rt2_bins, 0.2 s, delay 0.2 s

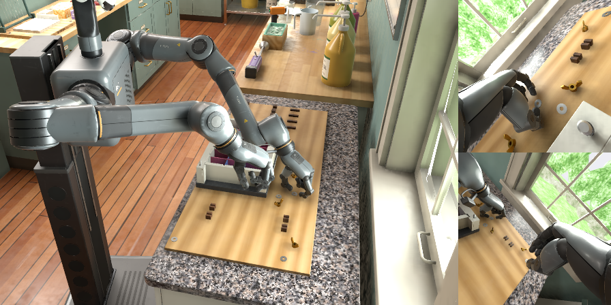R 520 -378 215, -1 0 -100, 100 10 -1, 14, tips 17 32 124, 25 62 124, 6 62 125, -13 40 67. L 671 -160 13, 0 0 -100, -84 53 0, 15, tips 17 -25 108, 26 -68 109, 6 -44 75, -13 -40 67. Base. Camera 474 -1245 874, -1 84 -55, 100 2 0

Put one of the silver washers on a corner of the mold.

0 128 128 128 128 128 128 216 128 128 128 128 128 128 128 128 128 128 128 128 128 128 127 128 128 128 215 128 128 128 128 128 128 128 128 128 128 128 128 128 128 128
